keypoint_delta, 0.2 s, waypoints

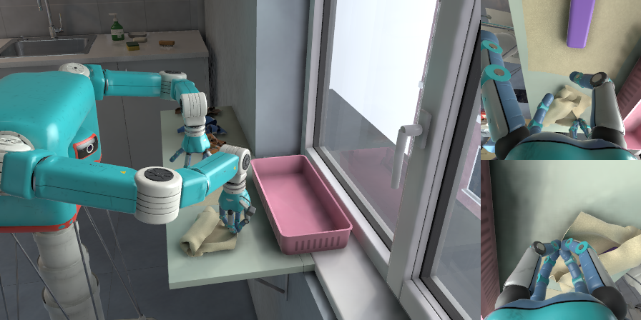R -21 734 986, 0 100 -1, -96 0 27, 0, tips 0 -7 124, 7 0 123, 0 5 121, -10 0 123. L -138 659 1178, 0 100 -1, 51 1 86, 40, tips 0 27 123, 96 0 109, 0 -27 123, -96 0 108. Base. Camera 768, 0 47 88, 100 1 0

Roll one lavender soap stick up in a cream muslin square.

R501498501501500499501500499t500524483i471500476m500475479r531500475 L500500500t500500500i500500500m500500500r501500500 B500500500
